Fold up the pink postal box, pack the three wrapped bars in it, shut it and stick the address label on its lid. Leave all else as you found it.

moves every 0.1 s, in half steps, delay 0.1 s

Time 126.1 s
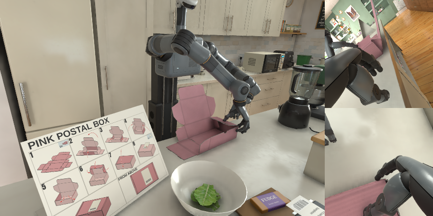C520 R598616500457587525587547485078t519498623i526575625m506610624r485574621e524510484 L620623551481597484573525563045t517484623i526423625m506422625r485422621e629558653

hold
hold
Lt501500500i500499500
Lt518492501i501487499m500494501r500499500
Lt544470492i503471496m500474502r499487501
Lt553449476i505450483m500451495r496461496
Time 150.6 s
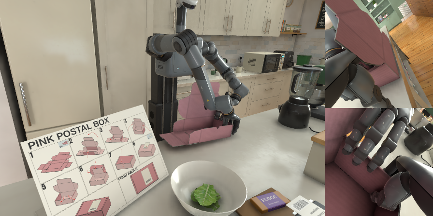C520 R596629506500600500579500561003t518529622i524550623m506547624r488546620e525510485 L592617530475595479571532562096t517512622i528405626m506393625r482393621e628569641

L500454493i501493498
Rm500491495r500499500 L500480497i501490498
R512502496 L515498496i501492498
R531500494 L535504493500502500500
R546500490 L548504491
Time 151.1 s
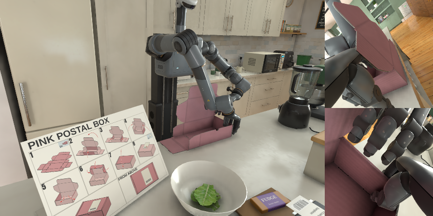C520 R598628505500600500579500561003t518528623i524548624m506547625r488545620e528509487 L595611529475595479572532562096t517512622i529395624m506393625r482393621e630567640

R550502490t502527490i499486493m500492495r500500499 L554506489500504500500i500499500
R550500490t502523492i499488494m500493496r500501500 L551506491
R547500489500498500500 L551504491500502500500
R546500490t503526491i499487494r500499500e533516527 L548504491500502500500
R547500492t503529489i499485493m500492495e521524517 L550504490500504500500
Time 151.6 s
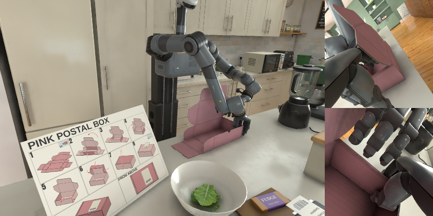C520 R612628503500600501579500562003t517528623i524548624m506548625r487547621e539512495 L609612526475594479573533560096t517512622i529395624m506393625r482393621e632567635

R547502492t503527490i499486494m500492496e517528515 L550506490500504500500
R546502490t503529488i499485492m500491495e518530517 L550504490
R546500490t503530488i499484492e518534517 L548504491500502500500e504498489
R547500492e516538518 L551504491500504500500e509496476
R534500495e508530511 L538504494
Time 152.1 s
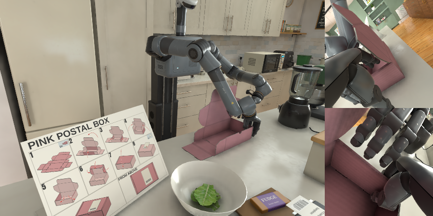C520 R624628501500600501579500562003t517528623i524548624m506548625r487547621e544521500 L623613524474594480575533557096t517512622i529395624m506393625r482393621e634566629

R515502496t503527489i499486493m500492495e498518501
Rt504530488i499484492m500491495 L500500500
R497502500t503528490i499486493m500492496
Rt503525491i499487494m500493496r500499500
Rt503523492i499488495
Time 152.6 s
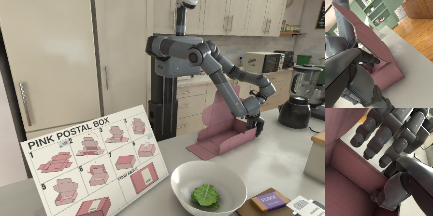C520 R626629500500600500579499562003t517529623i524549624m506548625r487547621e544524500 L625613524474594480575533557096t517512622i529395624m506393625r482393621e635566628

Rt503526490i499486493
Rt504529488i499484492m500492495r500499499
Rt504530487i499483491m500491495
hold
hold
hold
hold
hold
hold
hold
hold
hold
hold
hold
Rt504530488m500492496
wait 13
L500502500502500499500
Rt504525490i499486493m500494497r500501501 L503508500504500495500
Rt503522493i499487495m500495498 L506514501506500491500
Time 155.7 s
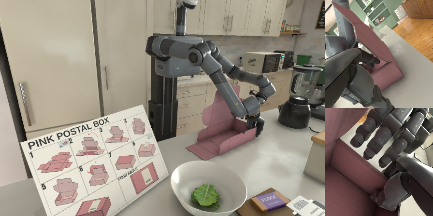C520 R626629500500600500579499562003t518529622i524549624m506548625r487547621e544523500 L625614524475595481576532557096t517512622i529395624m506393625r482393621e635566628

Rt503519494i499489495m500496498 L504516502
Rt502516496i499490496m500496499r500497498 L501516502
Rt502515496i499491496 L500516500
Rt502514496m500497498 L500518500502498499500
Rt502514496i499493497m500497498r500501500 L500518500
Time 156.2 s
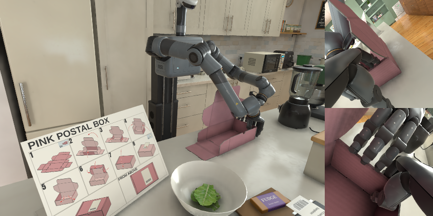C520 R626629500500600500579500562004t517527623i524548624m506548626r487546620e544524500 L626617524477596482576529558096t517512622i529393623m506391624r482393621e635566628

Rt502514496 Lm500503501
Rt502513496 Lm500504501
Rt502513497r500499499 Lm500505502
Li500502501m500506502
Li500503501
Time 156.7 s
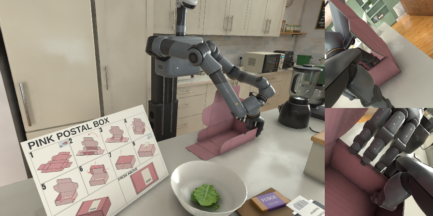C520 R626629500500600500579499562004t517527623i524548624m506548625r487547620e544524500 L626618524477595481576530558096t517513622i529392623m506390624r482393621e635567628

Ri500494497m500498499r500501500 L499512498505500496500m500507502
hold
Li500504501m500507502
Lm500507502
Li500504502m500508502
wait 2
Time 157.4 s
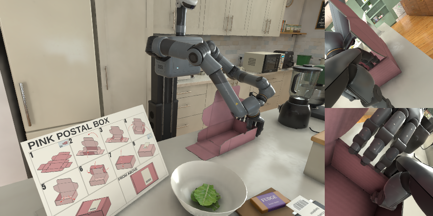C520 R626629500500600500579500562005t518528623i524549624m506549625r487548620e544524500 L626617524477595481576530557096t517513622i529393623m506392624r482393621e635567627

Lm500508502
hold
Li500504501
hold
Lm500508502
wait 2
Rm500498499 L501514502
Lm500508502
Li499505501
Li499506502
Li499508502
Li499509503
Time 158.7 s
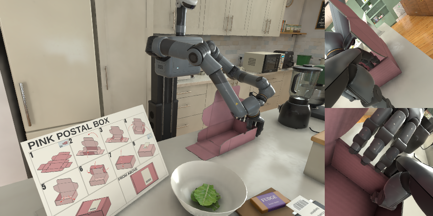C520 R626629500500600500579499562005t518528623i524549624m506549625r487548620e544524500 L626617524476595481576530557096t517512622i529396624m506394625r482393621e635567628

Li499510503
Li499510503
Li499511502
Li499511502
Li499511502m500506501
Li499512503
Li499513503
Rt501510497i500494498 Lt500491502r500502500
Rt501504499i500498499m500499500 Lt500486502i499513501m500508500r501508500
Rt500499500i500501500m500501500 Lt500483502i499514501m500511500r501512500
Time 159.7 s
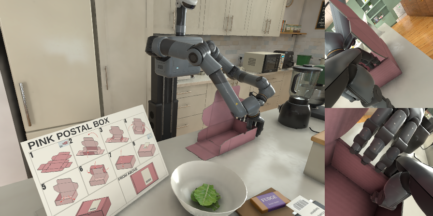C520 R626629500501600500579499562005t517528623i524550624m506549625r487548620e544524500 L625617524476595481576530557096t517509623i529398624m506395625r482394621e635567627

Rt500499500i500501500r500502500 Lt500487500i499513500m500512500r501512500
Rt500498500i500502500m500502500r500502500 Lt500495500i499515501m500513500r501512500
Rt500497500i500502500m500502500r500503500 Lt500496500m500513501r501510500
Rt500495500i501507500m500506500r500505500 Li499509501m500513501r500505500
Rt500491500i501514499m500515498r499516500 Lt500497500i499509501m500502501r500505500
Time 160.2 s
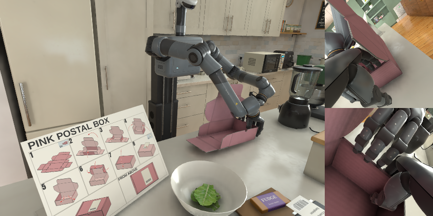C520 R626629501500600500579500562011t517525623i524554625m506553626r487552621e544524500 L626617524476595481576530557071t517494624i528407624m506405624r484412621e635567628

Rt500487500i502519499m500521498r498521500 Lt500495500i500504501r500501500
Rt500484500i502522500m500521499r498521500 Lt500493500i500505501m500499500
Rt500480500i502521501m500519500r498519501 Lm500501500
Rt500475499i502519501m500519501r498520500 Lr500499501
Rt500475498i502518500m500520500r498520500
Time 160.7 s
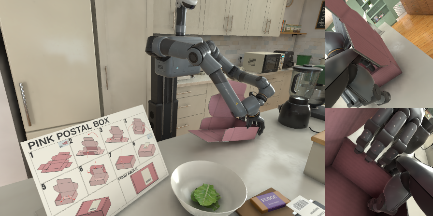C520 R626628501500600500579500562056t517508623i527581625m506580624r485579621e544523500 L626617524477595480576530558063t517486624i528407624m506406625r484413620e635567628

Rt500474495i502518500m500520500r498519500 Lm500502500
Rt501480494i502516499m500518500r499516500
Rt501489495m500512500
Ri500504499r499507500
Rt500500499
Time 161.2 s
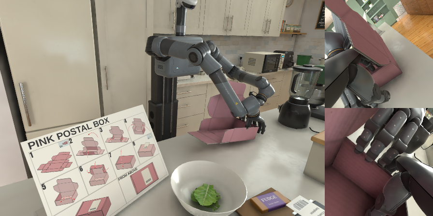C520 R626629500500600500579500562096t518479618i529604624m506606625r482604621e544523500 L626617524477595480576530558063t517486624i528407624m506405625r484413620e635567628

Rt500504501r500502500
Rt500507503
Rt500509504
Rt500511505
Rt500511504
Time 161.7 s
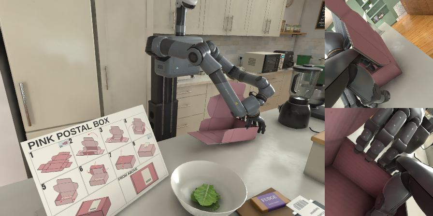C520 R626628500500600500579500562096t518483620i529606623m506607625r482607621e544523500 L626617524477595480576530558063t517486624i528407624m506405625r484413620e635567628

Rt500510503
Rt500509502
hold
hold
Rt500503501
Rt500502500
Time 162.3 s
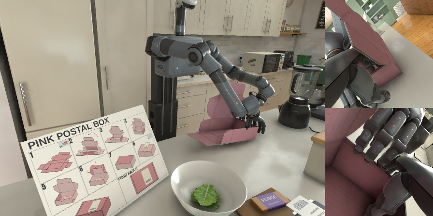C520 R626628500500600500579500562096t518493623i529606623m506607625r482607621e544523500 L626617524477595480576530558063t517486624i528407624m506405625r484413620e635567628

Rt500501500
Rt500500499
Rt499500499
hold
Rt500501500
hold
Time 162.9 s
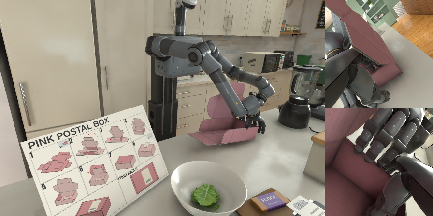C520 R626628500500600500579500562096t517491622i529606623m506607625r482607621e544523500 L626617524477595480576530558063t517486624i528407624m506405625r484413620e635567628

hold
hold
Rt500502501
hold
hold
hold
hold
Rt500501500
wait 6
Rt501501500
hold
hold
hold
hold
R502500499
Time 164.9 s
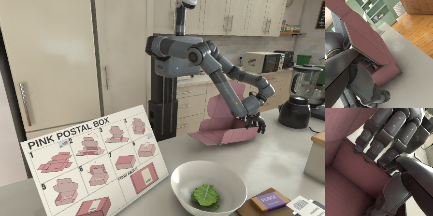C520 R626628500500600500579500562096t518491622i529606623m506607625r482607621e544523500 L626617524477595480576530558063t517486624i528407624m506405625r484413620e635567628

R502464499e489470486
R500420497500500500500t500500501e475438474
R493398490t499496500e466426468
R481402485500504503500e456428468
R458426464499510506500t499496500
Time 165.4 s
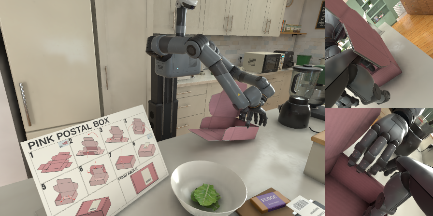C520 R625611500500600499579500561096t518490622i529606623m506607625r482607621e537508494 L626617524478595480576530558062t517486624i528408625m506406625r484414620e635566628

R432456446499512508500
R421470439497514510500e437452470
R417474437494516509500e429462469 L498514501
R417474437494516509500e425468471 L490482507504494502500
R417476437497514510500e425478474 L483448511501490504500
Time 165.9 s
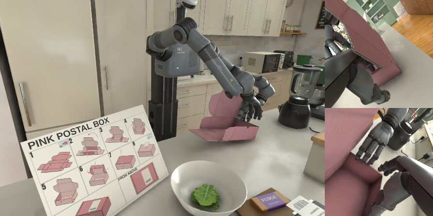C520 R605599485493600495586508550096t517487622i529606623m506607625r482607621e518495486 L626616524477595481575530559061t517486624i528409625m506407625r484414621e635566630

R414484443496510508500e421490475 L469442483503500498500t500498500i500505500m500503500r500502500
R410496448496506505500e418504475 L455464454509514488500t500497500i500504500m500503500
R409510446500502503500e415522474 L451482432509522483500t500506500i500500499m500501500
R406522443501496502500e412536477 L452494424510524480500i500500499m500505500
R408526445501494502500e414542483 L451498422513524480500i500499500m500505500
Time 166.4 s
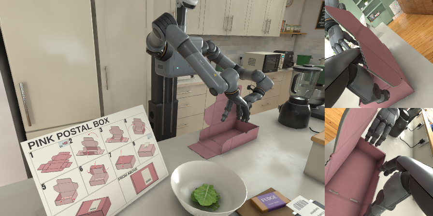C520 R580598470488599494589513544096t517487622i529606623m506607625r482607621e495498479 L616607514484598487582521553057t517486624i527415625m506410625r484415621e638564615

R408524449500494503500e423536491 L451498426513524480500
R406524453500494503500e433526498 L457510437509522483500
R408524455500494500500e444518502 L466528448506518485500
R409524456500496500500 L479552469503510490500
R409528459500496500500 L492570489
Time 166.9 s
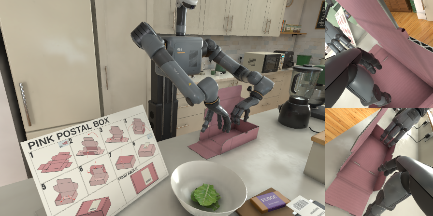C520 R552605455488599493586514550096t517487622i529606623m506607625r482607621e476505478 L605613496499600500593501536060t517491624i527415625m506414625r484415621e635563590

R410538478500494500500e442530509 L500578500500500500500
R413548501500494500500 L501576502
R413556518500494503500 L501558502
R421556525 L500534500
R450538520500498500500 L500522500
